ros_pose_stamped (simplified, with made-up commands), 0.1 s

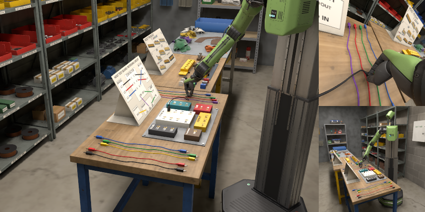R 148 -561 817, -2 2 -100, -1 -100 -2, 1, tips 16 34 124, 16 57 125, 6 44 70, -10 41 62. Base. Camera 1613 1073 1676, -55 -73 -40, -80 60 1
pose: {position: {x: 0.1478, y: -0.5606, z: 0.8168}, orientation: {x: -1.000, y: 0.005, z: 0.008, w: 0.012}}
gripper: {position: 0.0012}
thumb: {thumb_x: 0.0156, thumb_y: 0.0341, thumb_z: 0.1243}
index: {index_x: 0.0160, index_y: 0.0565, index_z: 0.1254}
middle: {middle_x: 0.0063, middle_y: 0.0440, middle_z: 0.0704}
ring: {ring_x: -0.0103, ring_y: 0.0406, ring_z: 0.0619}
base: {forward: 0.0000, left: 0.0000, turn_left: 0.000}

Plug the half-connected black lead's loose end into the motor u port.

pose: {position: {x: 0.1470, y: -0.5634, z: 0.8186}, orientation: {x: -1.000, y: 0.006, z: 0.008, w: 0.012}}
gripper: {position: 0.0000}
thumb: {thumb_x: 0.0175, thumb_y: 0.0585, thumb_z: 0.1147}
index: {index_x: 0.0206, index_y: 0.0332, index_z: 0.1149}
middle: {middle_x: 0.0063, middle_y: 0.0439, middle_z: 0.0674}
ring: {ring_x: -0.0103, ring_y: 0.0406, ring_z: 0.0589}
base: {forward: -0.0001, left: 0.0000, turn_left: 0.000}
